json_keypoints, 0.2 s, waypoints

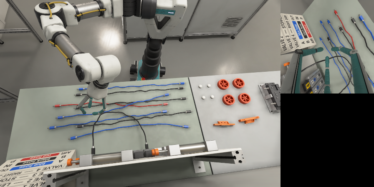R 613 -335 189, 32 -36 -88, -54 69 -48, 33, tips 0 -23 200, 20 11 199, -20 11 199. Base. Camera 797 -125 904, -38 3 -93, -6 100 6
{"arm": {"points": [574.7, -291.0, 294.1, 627.0, -352.9, 201.7, 598.2, -316.3, 176.1], "thumb": [0.0, -23.0, 199.5], "index": [19.9, 11.5, 199.3], "middle": [-19.8, 11.5, 199.3]}, "base": [0.0, 0.0, 0.000]}

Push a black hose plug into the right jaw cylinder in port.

{"arm": {"points": [600.5, -330.3, 281.8, 634.9, -391.1, 180.7, 612.3, -347.4, 160.6], "thumb": [0.0, -23.4, 199.0], "index": [20.2, 11.5, 199.4], "middle": [-18.9, 11.6, 198.7]}, "base": [0.0, -0.5, 0.000]}
